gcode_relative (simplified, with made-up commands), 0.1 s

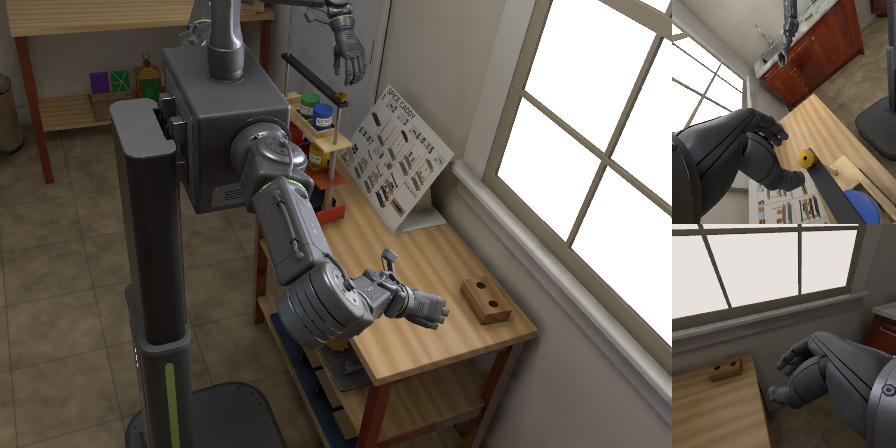R 371 -330 303, 46 54 -71, 77 -64 0, 24, tips 13 21 104, 18 58 106, 3 58 105, -11 58 103, -23 60 91. L 457 314 472, 0 0 -100, -8 100 0, 46, tips 13 -10 105, 18 -69 105, 3 -69 105, -11 -69 102, -23 -71 91. Base. Camera -264 -1059 1240, 38 68 -63, 91 -40 11

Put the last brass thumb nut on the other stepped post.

T1 G91 G1 X0.4 Y-0.4 Z-0.2
T2 G91 G1 X0.4 Y-0.5 Z0.0 A0.0 B0.0 C0.0 S46.2
M100 (base) -2.2 2.7 -0.3
